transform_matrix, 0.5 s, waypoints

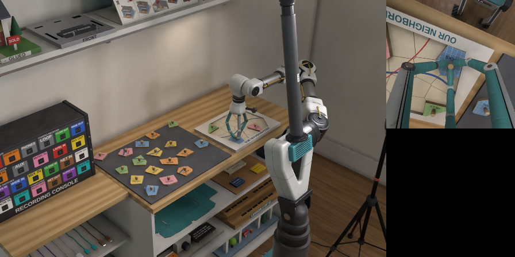R 457 -142 32, 0 0 -100, 17 98 0, 8, tips 0 -11 199, 10 5 199, -9 5 199. Base. Camera -781 1449 1332, 59 -61 -53, -72 -69 0
matrix: -0.985 0.173 0.001 0.457 0.173 0.985 -0.002 -0.142 -0.001 -0.002 -1.000 0.032; gripper: 0.008; thumb: 0.000 -0.011 0.199; index: 0.010 0.005 0.199; middle: -0.009 0.005 0.199
base: 0.000 0.000 0.000

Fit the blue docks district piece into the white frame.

matrix: -0.985 0.173 0.001 0.457 0.173 0.985 -0.002 -0.142 -0.001 -0.002 -1.000 0.033; gripper: 0.013; thumb: 0.000 -0.014 0.199; index: 0.011 0.007 0.199; middle: -0.011 0.006 0.199
